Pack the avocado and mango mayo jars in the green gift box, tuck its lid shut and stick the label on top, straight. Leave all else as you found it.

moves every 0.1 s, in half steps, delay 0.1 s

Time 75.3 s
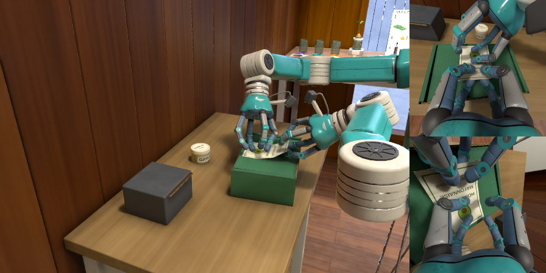C525 R529599444494580441404479481041t500472624i526500623m500526623r478500622e584572522 L546596442423551537491433574020t500515623i515500623m500482622r484500623e557568356

Rr479500504 L501496502498500497500m500502501
R501512502r478500504 L502494503497500490500m500503501
Rt500499500r477500504 L502494506497500485500
Rr476500504 L502494506496500483500r499500501
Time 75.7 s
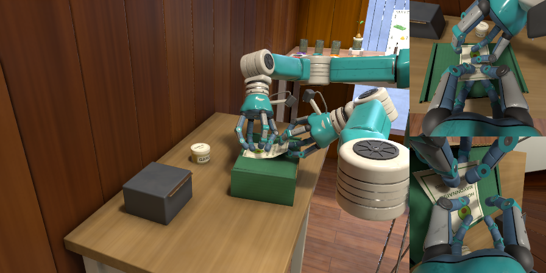C525 R529599444494580441404479481042t500471624i526500623m500526623r478500622e584572522 L546595442426557536487435575019t500515623i515500623m500483623r483500622e557567357

Rr475500504 L503494505496500488500
Rt500499500r474500504
Rt500500501
Rt500501500r473500503 Lr499500501
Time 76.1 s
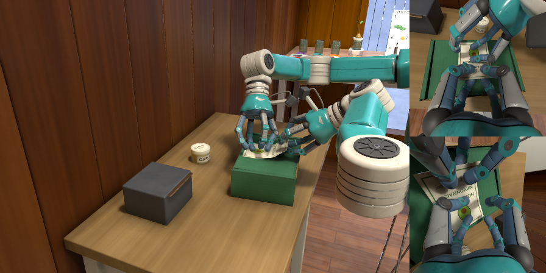C525 R529599444494580441404479481042t500471624i526500623m500526623r477500622e584572522 L547595442429561535484437576018t500515623i515500623m500484623r483500623e557567357

Rr472500503 Lr501500500
Rr471500503
hold
Rt500501500r470500504 L497502500
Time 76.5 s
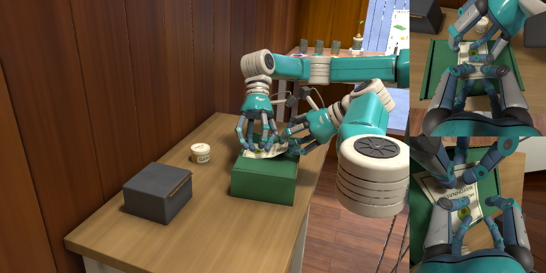C525 R529599444494580441404478481041t500472623i526500623m500526623r476500622e584572522 L547595442429561535484437576018t500515623i515500623m500484623r483500623e557567357

L496502501
Rr469500503
Rr469500503
Rr468500503
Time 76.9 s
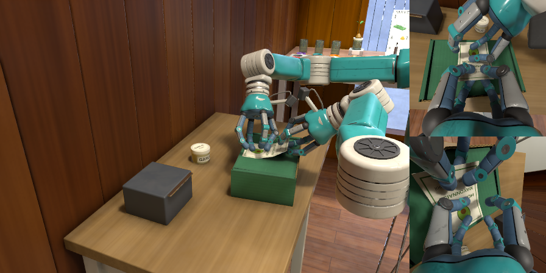C525 R529599444494580441404478481040t500473623i526500623m500526623r476500622e584572522 L546595442429561535484437576018t500515623i515500623m500484623r484500623e557567357

L500498500499500498500
Rr467500503 L500496500497500492500
L501494502495500486500
Rr466500503 L506494501495500486500
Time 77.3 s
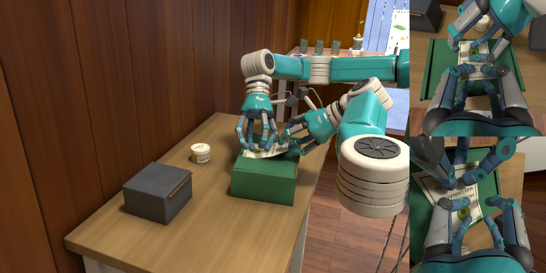C525 R529599444494580441404478481040t500473623i526500623m500526623r475500622e584572522 L547595442432565533480440577018t500515623i515500623m500484623r484500623e557566357

L510496497497502490500
R501516504 L514496495
Rr466500502 L518496494499500496500
Rr465500502 L519496496
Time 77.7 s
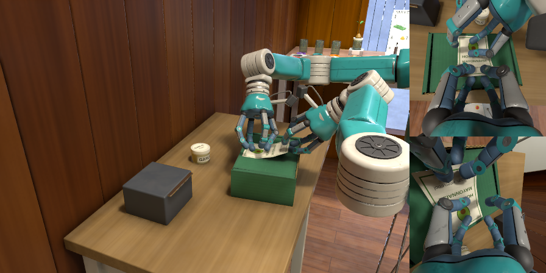C525 R529598443494580441404478481040t500473623i526500623m500526623r475500623e584572522 L549595441436569533478442578018t500515623i515500623m500484623r484500623e557566357

L518496494498500497500
L517496496498500497500
Rr465500502 L515496497499500496500
hold
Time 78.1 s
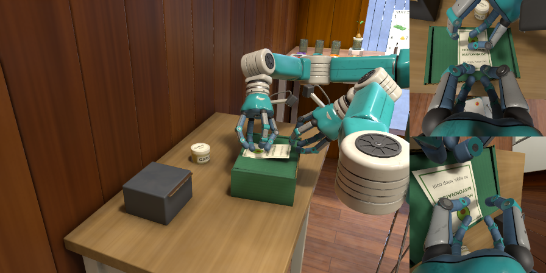C525 R529598443494580441404478481040t500473623i526500623m500526623r474500623e584572522 L554594440438571532476443579018t500515623i515500623m500484623r484500623e557566358

Rr464500501
hold
hold
R499500506 L509478496t500509500i509500500m500492500r492500500
